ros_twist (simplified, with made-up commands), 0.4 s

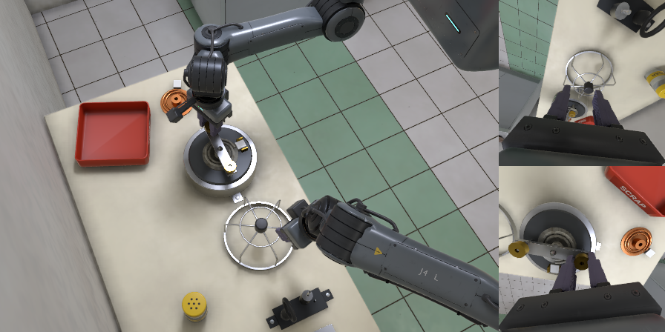R 435 -146 109, 0 0 -100, 38 -92 0, 25. L 382 168 167, 10 -33 -94, 96 28 0, 43. Base. Camera 642 432 1219, -20 -37 -91, -91 41 4

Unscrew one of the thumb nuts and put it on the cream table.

right_twist: {linear: {x: 0.000, y: -0.001, z: 0.007}, angular: {x: -0.01, y: 0.02, z: 0.02}}
right_gripper: {position: 0.000}
left_twist: {linear: {x: 0.000, y: 0.000, z: 0.000}, angular: {x: 0.00, y: 0.00, z: 0.00}}
left_gripper: {position: 0.043}
cmd_vel: {linear: {x: 0.000, y: 0.000}, angular: {z: 0.000}}
